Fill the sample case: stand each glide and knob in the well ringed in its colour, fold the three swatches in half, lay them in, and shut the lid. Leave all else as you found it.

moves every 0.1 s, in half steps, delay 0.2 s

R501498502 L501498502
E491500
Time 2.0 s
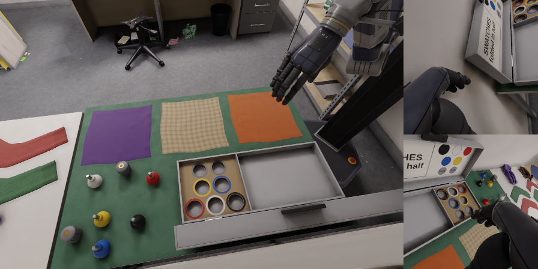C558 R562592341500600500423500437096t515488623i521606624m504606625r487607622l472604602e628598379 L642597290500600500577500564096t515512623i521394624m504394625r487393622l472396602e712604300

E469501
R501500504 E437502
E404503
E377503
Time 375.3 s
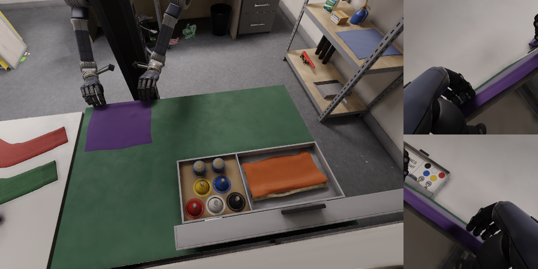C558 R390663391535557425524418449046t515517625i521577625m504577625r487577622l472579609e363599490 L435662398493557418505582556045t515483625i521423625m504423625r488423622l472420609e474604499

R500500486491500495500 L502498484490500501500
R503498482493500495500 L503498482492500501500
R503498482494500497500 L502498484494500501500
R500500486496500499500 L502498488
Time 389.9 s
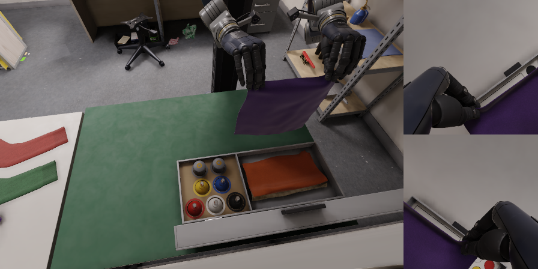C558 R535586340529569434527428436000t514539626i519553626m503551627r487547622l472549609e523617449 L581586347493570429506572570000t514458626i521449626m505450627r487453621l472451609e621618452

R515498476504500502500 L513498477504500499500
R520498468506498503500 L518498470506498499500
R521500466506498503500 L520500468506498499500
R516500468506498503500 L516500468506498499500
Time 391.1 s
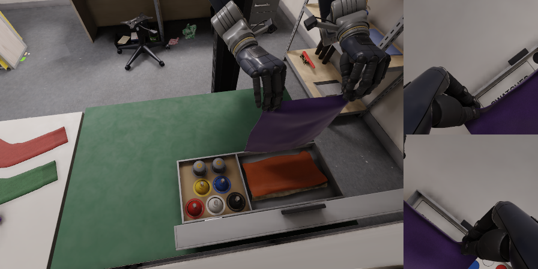C558 R543590325526578444532438429000t514539626i519553626m503551627r487547622l472549609e535607434 L589590331496578438505562578000t514458626i521449626m505450627r487453621l472451609e630609438

R500528482507500505500 L502528482508500499500e508488487
R503526480506500503500 L503526480506500499500
R503524480504500501500 L503526480506500499500
R501524480504502501500 L501526480
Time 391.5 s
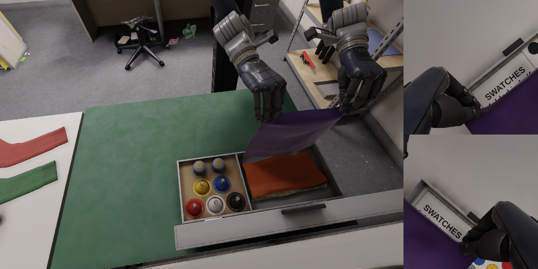C558 R543597321523582448534443425000t514539626i519553626m503551627r487547622l472549609e535606431 L589597327496582443505557582000t514458626i521449626m505449627r487453621l472451609e631607435

R501524480 L501524480502500498500
R501526478502500502500 L503524480502500498500
R501526478502500502500 L503522478502500500500
R503524478502500500500 L503524478502500500500
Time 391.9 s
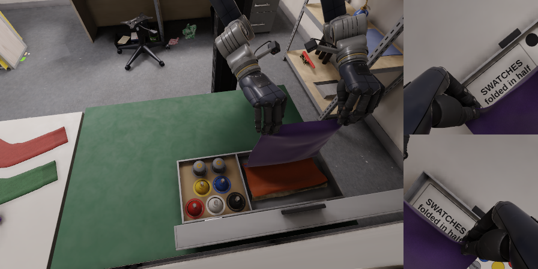C558 R544602316523584450534445424000t514539626i519553626m503551627r487547622l472549609e535605429 L590602323497584446505554584000t514458626i521449626m505449627r487453621l472451609e630606434

R503522478502500500500 L503524478502500500500
R503522478502500502500 L503524478502500500500
R501522478502500502500 L503524478502500498500
R501524478 L501522478502500498500
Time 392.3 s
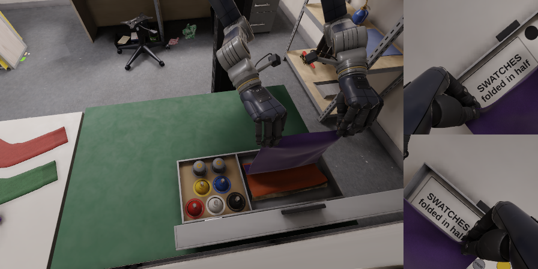C558 R545608310522585452535447423000t514539626i519553626m503551627r487547622l472549609e534604425 L591608317496585447505553585000t514458626i521449626m505449627r487453621l472451609e629605431

R501522476502500500500e503486478 L503522478504500501500
R503522476504500501500 L503522476
R503522476 L503522476502500500500
R503522476502500502500 L503520476
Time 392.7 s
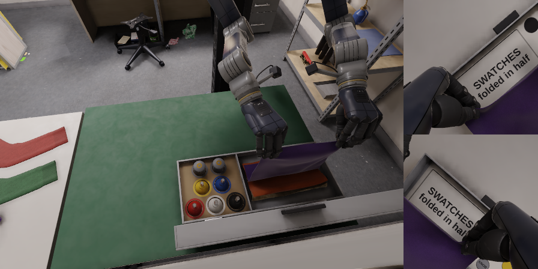C558 R546613306521586453536449422000t514539626i519553626m503551627r487547622l472549609e534603422 L591613312496586449506551586000t514458626i521449626m505449627r487453621l472451609e629604429

R501520474502500502500 L501520476502500498500
R501520474 L501520476
R501520474502500500500 L503520474502498500500
R503520474 L503520474504498501500e495478475
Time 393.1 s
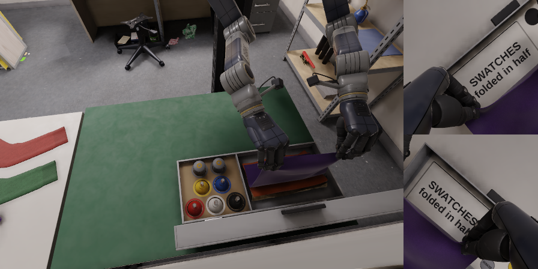C558 R547618300520587456536451421000t514539626i519553626m503551627r487547622l472549609e533600418 L592618306497587451506549587000t514458626i521449626m505449627r487453621l472451609e627602425

R504518472502500502500 L503520474
R502518472502502502500 L503518474502500498500
R501518476 L503516476
R503514478502500500500 L503512480502500500500
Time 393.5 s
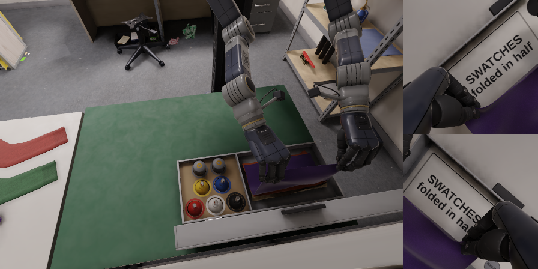C558 R548623293520588457537453420000t514540626i519553626m503551627r487547622l472549609e531597412 L593623300497588453505547588000t514458626i521449626m505449627r487453621l472451609e626598420

R502510484 L502510484
R500504488 L502506488
R501502496 L501502494500500498500
R498500500 L500498500
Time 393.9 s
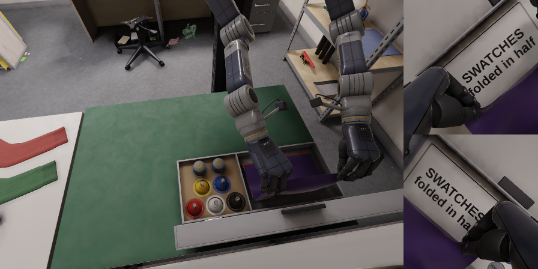C558 R548627288519589458537454419000t514540626i519553626m503551627r487547622l472549609e529593406 L594627295497589455505546589000t514458626i521449626m505449627r487453621l472451609e624594415

R498498502
hold
hold
hold
hold
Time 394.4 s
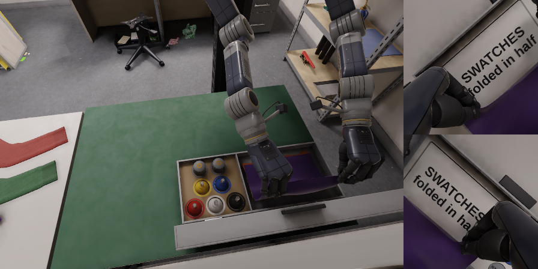C558 R548627287519589458537454419000t514540626i519553626m503551627r487547622l472549609e528593406 L594627294497589455506545589000t514458626i521449626m505449627r487453621l472451609e623594415

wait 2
R497502506 L497504506
R495506507502500500500 L497508510
R494512511 L494512513
R494516513502500502500 L494514515502500500500
R494518517502500502500 L496516518
R496516518504500502500 L496516518504500501500
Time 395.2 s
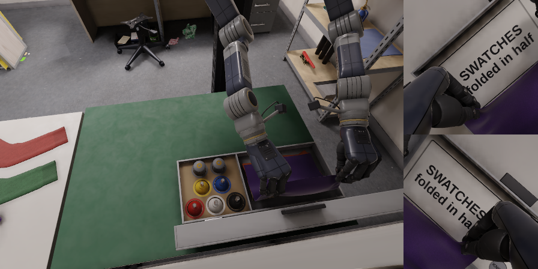C558 R548629288519589459537455419000t514540626i519553626m503551627r487547622l472549609e528594407 L593629295497589455506545589000t514458626i521449626m505449627r487453621l472451609e623595416

R496516518 L496516518
R496514518504500501500 L496516518504500499500
R495514520504500501500 L496514518504500499500
R496514518504500502500 L495514520504500499500
